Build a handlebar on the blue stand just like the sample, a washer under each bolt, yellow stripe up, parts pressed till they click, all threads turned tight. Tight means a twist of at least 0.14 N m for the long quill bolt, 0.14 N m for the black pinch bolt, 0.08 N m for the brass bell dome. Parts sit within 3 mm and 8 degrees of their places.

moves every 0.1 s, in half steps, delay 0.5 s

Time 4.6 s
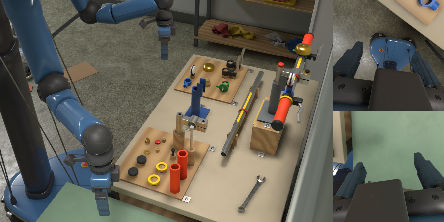C539 R454741450500600500499500400094e411693517 L494741645500600500499500400094e418701660

hold
B502502495
B506508483
B511515467
B517522452
B522526442
B524529435
B524530433
B523528436
B521525443
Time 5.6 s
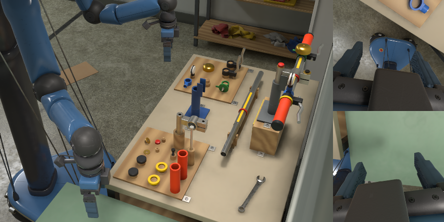C539 R445741448500600500492500400094e409693518 L499741639500600500492500400094e423702660

B517520453
B511514466
B505507483
hold
hold
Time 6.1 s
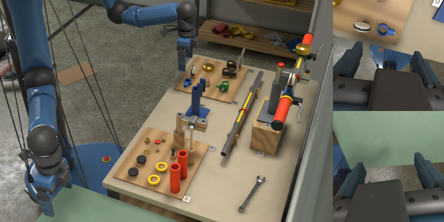C539 R418741449500600500468500405094e399693525 L517741621500600500468500405094e447701660

hold
hold
hold
R505500503500500500460 L502500502
R514500512498500500460 L500492500494506499500
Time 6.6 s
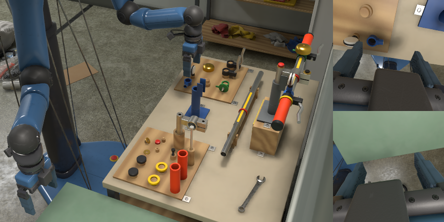C539 R408741451500600500460500408094e395693529 L522742614500600500460500408094e457701657

R527502522498500500460 L494480499485514494500
R552506541496502501460 L490462499472524488500
R573508560492502499470 L486446502463534483500
R585508573490500497500 L482434504460540475500
R590506578487500496500 L480428505459542469500
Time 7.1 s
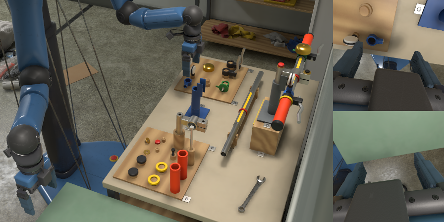C539 R409741451500600500460500408094e395693529 L521741613500600500459500409094e457701657

R590506578487500494500 L478422505461540465500
R588504579489498491500 L477420505464538461500
R588504579488496490500 L475420506468534458500
R586502581488496486500 L475422508472530458500
R584500583490494483500 L483440506479522467500
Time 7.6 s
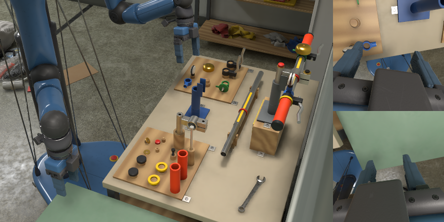C539 R427743465501600493459494409046e399699541 L517727614511594468433483428094e448705666

R585498585491494481500 L489464506487512480500
R587496587493494479500 L496484503
R587494587493494479500 L500496500498502498500
R587492587495494477500
R585490589496494472500
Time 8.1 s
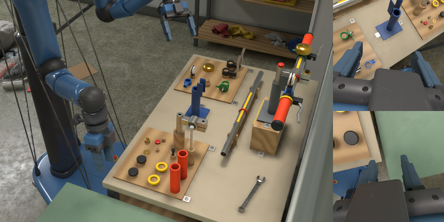C539 R449744485509598481460486409046e399705560 L512708615526574437410494456094e433708675

R585488589498494470500
R587484587500494468500
R590482578501498467500
R586482567503500467500
R569484545502502473500
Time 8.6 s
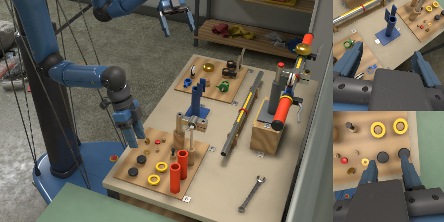C539 R476742512531592474463487408046e395707571 L510703616528567431408500462094e430708676

R545488522501502482500
R523492507503502490500
hold
R500498500
hold
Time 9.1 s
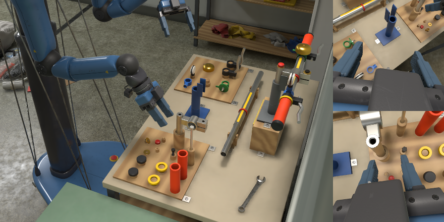C539 R499738533556579475462497408046e392707575 L510703616528567431408500462094e430708676

R500500500
hold
hold
R500500498
hold
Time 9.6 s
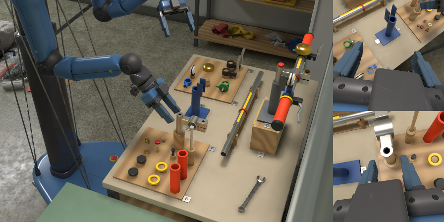C539 R504737535561575475461501408046e393707575 L510703616528567431408500462094e430708676

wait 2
R500494500 L500494500
R500482500e500482500 L500482500e498482500
R500468500e500466500 L500468500e496466501
R498464500e498462500 L498466500e496462501
R498474500e498472500 L498474500e496472501
R500488500
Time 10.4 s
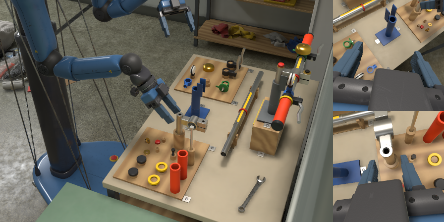C539 R504737535561575475461501408046e394707575 L510703616528567431408499462094e430708676

R500498500
hold
hold
L500498500
R500500500
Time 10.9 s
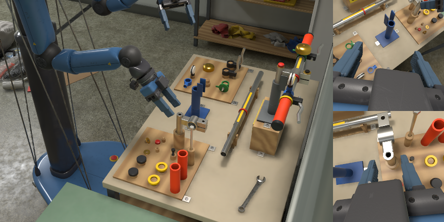C539 R504729535561575475461501408046e393700575 L510695616528567431408500462094e430700676

R508508497 L498498500
R515518492498498500500
R521526489
R523528489
R517522492
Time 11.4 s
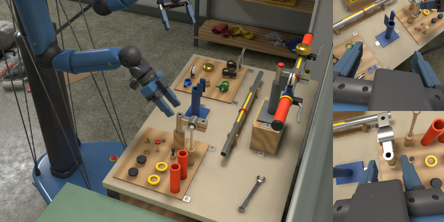C539 R504729535561575475461501408046e393700575 L510695616528567431408499462094e430700676

R510512497
R502504500
hold
R498500500500500500460
R500500500500500500460
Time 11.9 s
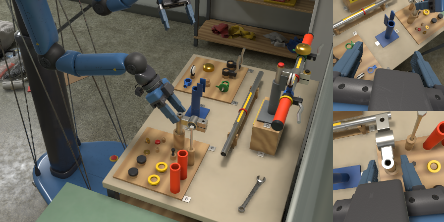C539 R508735532561575475461500408046e397700573 L510695616528567431408499462094e430700676

R500500500500500500460
hold
hold
R500498500500500500467
hold
hold
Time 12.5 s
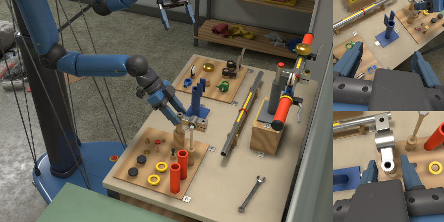C539 R509737532561575475461500408046e398699573 L510695616528567431408500462094e430700676

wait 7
R500496500
hold
hold
R498486500
R498472500
R500452500
R500432502
R500424502
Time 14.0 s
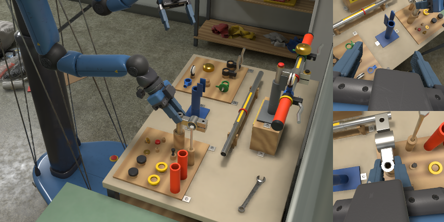C539 R509737532561575475461500408023e398699573 L510695616528567431408499462094e430700676

R501422504
R505430522500500502500
R511440547501498504500
R517454576499498506500
R522464600499498508500
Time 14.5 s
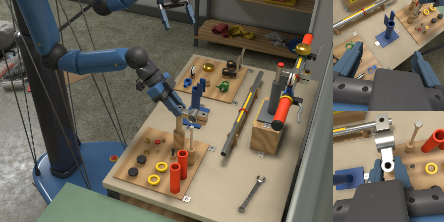C539 R509727532560576475461500408023e400699573 L510695616528567431408499462094e430700676

R524468610499498508500
R525466610499500504500
R535472602499502496500
R543478589501502490500
R539488559500500486500
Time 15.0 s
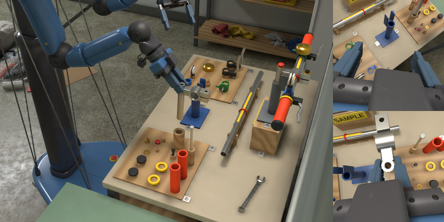C539 R511710542558578475462499407023e407698573 L510695616528567431408500462094e430700676

R531494532500500486500
R516498512
hold
hold
hold
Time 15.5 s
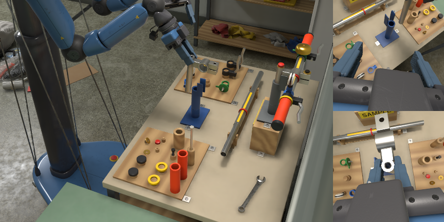C539 R521702570557578474461497408023e417695580 L510695616528567431408499461094e430700676

hold
R500498500
R500502500
R502510498500500498500
R500520498
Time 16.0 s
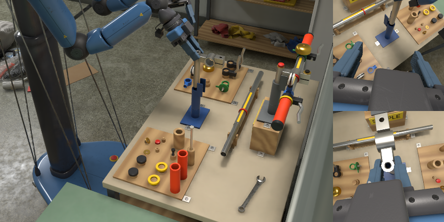C539 R525702574561575474461500408023e419694581 L510695616528567431408499462094e430700676

R498528500
R498540500
R500552500
R500558500
R498558500
R498550500
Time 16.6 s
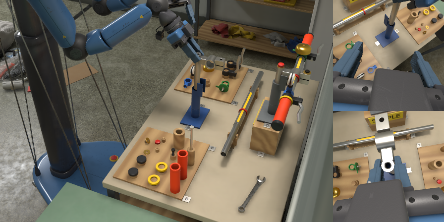C539 R526704574561575474461500408023e417695581 L510695616528567431408499462094e430700676

R498538500
R498526500
R498514500
R498506500
hold
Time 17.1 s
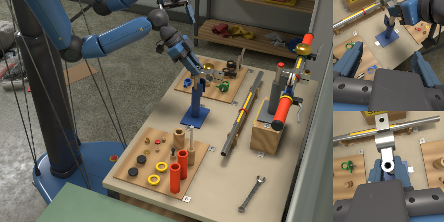C539 R526719574561575474461500408023e413696580 L510695616528567431408499462094e430700676

hold
hold
hold
R500502500500500502510
R500502500500500502507
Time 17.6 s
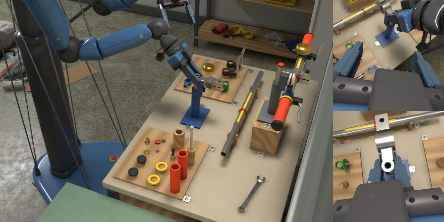C539 R526726574562574474461500408023e411697580 L510695616528567431408499462094e430700676

hold
hold
R496494501
R488486504
R477484509499498504511
R465488511497494510500
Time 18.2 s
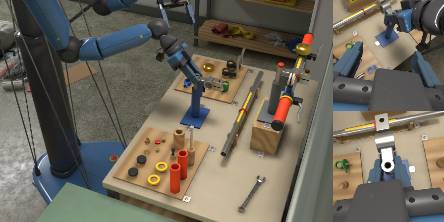C539 R525726574561575474461500408030e411697580 L510695616528567431408499462094e430700676

R455512498497490525500
R448546475498488543500
R447566451499490553500
R448570433500494555500
R449568424503496552500
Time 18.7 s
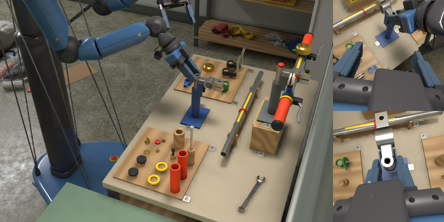C539 R523724575560575474462499408030e410697580 L510695616528567431408499462094e430700676

R445562423509496551500
R443556423513496549500
R441552423517496546500
R439548426520498542500
R440542430521498537500
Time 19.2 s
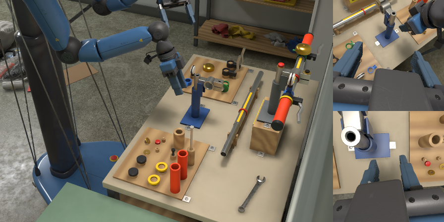C539 R509736566530593477473485405041e413696578 L510695616528567431408500462094e430700676

R450534444520498527500
R466522462514500516500
R481510480507500509500
hold
R500498500
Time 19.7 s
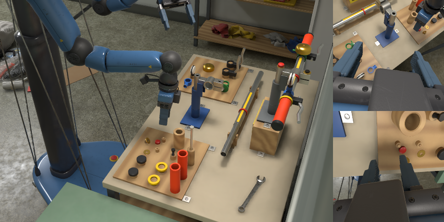C539 R493752545486599492483490402041e423692568 L510695616528567431408500462094e430700676

hold
hold
hold
hold
R500502500
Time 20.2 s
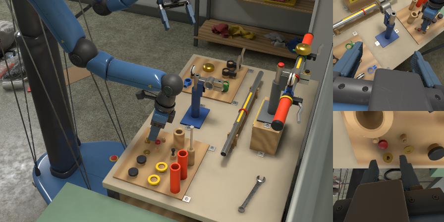C539 R484758536471596504485500401041e427689562 L510695616528567431408500462094e430700676

hold
hold
hold
R492510503502500500500
R485524506
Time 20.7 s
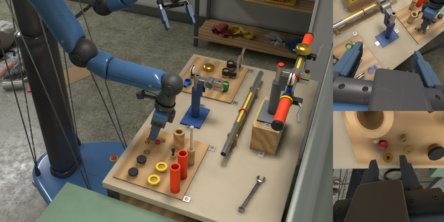C539 R484758536471596504485499401041e427689562 L510695616528567431408499462094e430700676

R483534506
R486538504
R490530501
R494518501
R498508500
hold
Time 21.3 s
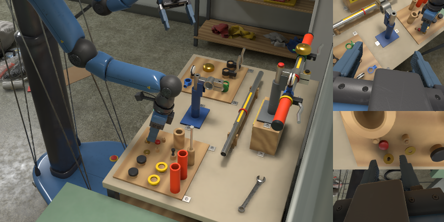C539 R483761537471596504485500401041e426690562 L510695616528567431408499462094e430700676

hold
R500498500500500500478
hold
hold
hold
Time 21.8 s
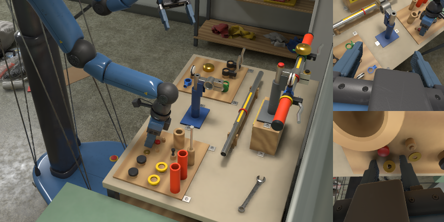C539 R481768537471596505485500401041e425690562 L510695616528567431408499462094e430700676

hold
hold
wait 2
R502484502
R509468505494504501500
R531450516480514499500
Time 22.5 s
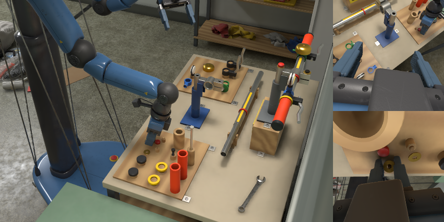C539 R481768537471596504485500401022e425690562 L510695616528567431408499462094e430700676

R553434529465524495500
R566424537460532487500
R568422541459536482500
R568422541460538475500
R566422539461538469500
R564422539467538464500
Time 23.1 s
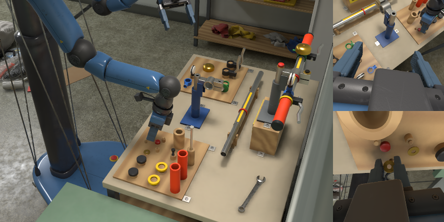C539 R484761539472596499480493402022e426690564 L510695616528567431408500462094e430700676

R562422542470536460500
R561424548474536455500
R558428552479536452500
R555436561487532451500
R550450568491526453500
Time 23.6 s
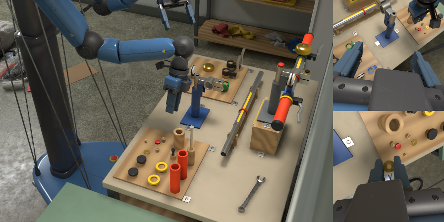C539 R503739549485594469445466424022e432688574 L510695616528567431408499462094e430700676

R536472557495516466500
R520490542499508480500
R509500521
hold
R500500500
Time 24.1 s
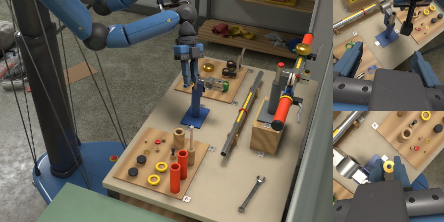C539 R520719563510586450412484455022e436685583 L510695616528567431408499462094e430700676

hold
R498500500
hold
hold
R498500500
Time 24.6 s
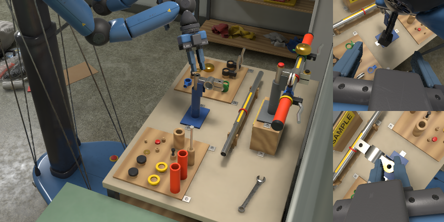C539 R525716573520582446407499463022e437684588 L510695616528567431408499462094e430700676

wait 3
R500504500
R500510500
R500514500
R500516498
R500514498
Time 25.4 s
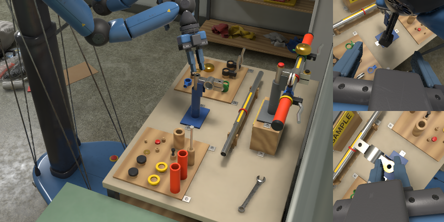C539 R525716573520582447407499463022e437684588 L510695616528567431408499462094e430700676

R500510500
R500506500
hold
R500500500
hold
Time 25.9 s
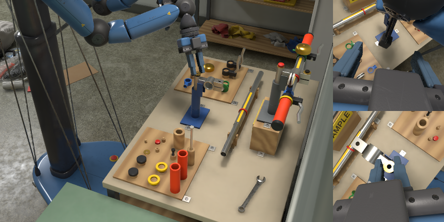C539 R525719573520582447407498463022e436685588 L510695616528567431408499462094e430700676

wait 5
R500500500500500500506
hold
hold
hold
R499494504
R495482511
R494476501502496502504
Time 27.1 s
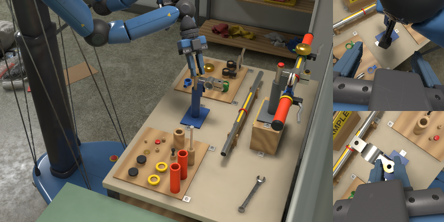C539 R525720573520582447407499463022e436685588 L510695616528567431408499462094e430700676

R495478477506488503500
R494488444509480507500
R492500416512472510500
R490508400511466509500
R490512398509462505500
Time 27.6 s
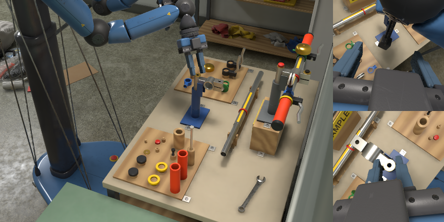C539 R525719574520582447407499463028e436685588 L510695616528567431408499462094e430700676

R488510401506462501500
R486508403504462497500
R484506401501462494500
R482504402496464488500
R480504404494466487500
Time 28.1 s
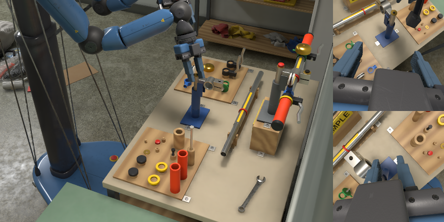C539 R523717557525588459418497443032e431688579 L510695616528567431408499462094e430700676

R479502410492470487500
R484498428490476487500
R487498451493486491500
R492500475495494495500
R499500492
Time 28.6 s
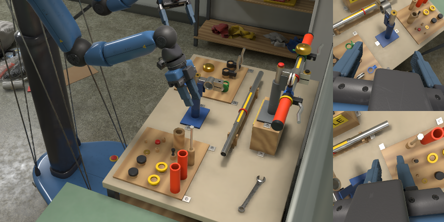C539 R519719532539588473441501419032e421693567 L510695616528567431408499462094e430700676

hold
R500498500500500500500
hold
hold
R506512497500498500500
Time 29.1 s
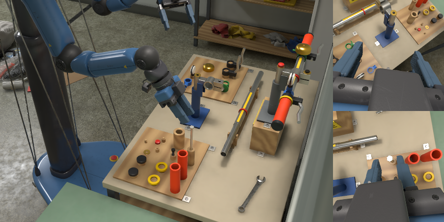C539 R514719512554581477460501408032e415694562 L510695616528567431408500462094e430700676

R515522494500496502500
R521528493500494502500
R521532491
R515526494498498500500
R510512497
